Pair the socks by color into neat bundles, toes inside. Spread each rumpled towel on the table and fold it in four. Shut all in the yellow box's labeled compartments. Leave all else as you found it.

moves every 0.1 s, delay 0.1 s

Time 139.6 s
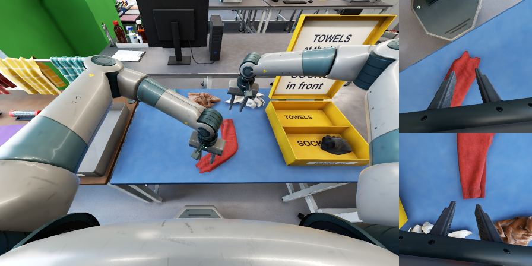C555 R548635382501599513402498521046e613544324 L504649311500600500403500526046e426562338 E500554

R533479493496511501500 L496494496500476500500
R535481493496510501500 L496494496500477500500
R535484492496510500500 L496495496500478500500
R536487493496509500500 L495497496500479500500
R536488493496509500500 L495497497500480500500
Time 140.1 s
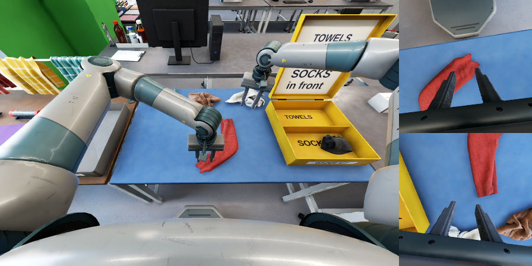C555 R563628380501600507407499536046e622541317 L502646310500600500400500492046e424562338 E500554

R535491494497508501500 L495498496500481500500
R534493493497507501500e516498486 L496498496500483500500
R532495494497507500500 L496498496500485500500
R531495494497506500500 L496498497500486500500
R529497494498506500500 L496499497500487500500
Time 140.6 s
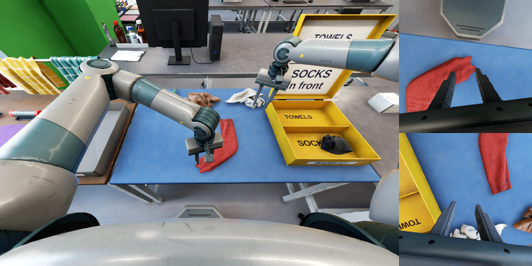C555 R577625378500600502411500546046e629541311 L501646309500600500405500468046e422564338 E500554

R527497494498505500500 L496499497500488500500
R519498496 L497499497500491500500
R510498497
hold
L499500499
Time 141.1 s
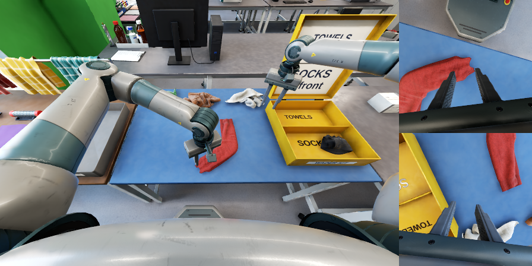C555 R585625377500600500413500550046e633541308 L500646309500600500410500457046e422565338 E500554

hold
hold
L500505499501497499492
L500511500501493498500
L500519501502488497500
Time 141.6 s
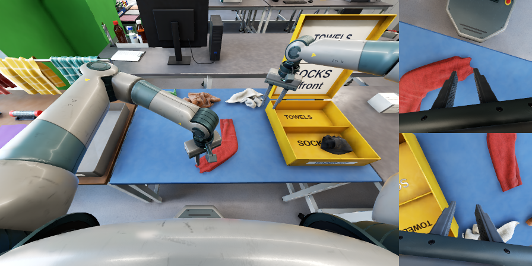C555 R585625377500600500413500549046e633541308 L500647309501600500411501455038e421566337 E500554

L500524502502486496500
L501529501502487497500
L501531500502490497500
L500530500e498522495
L499526500501497499500e498516496
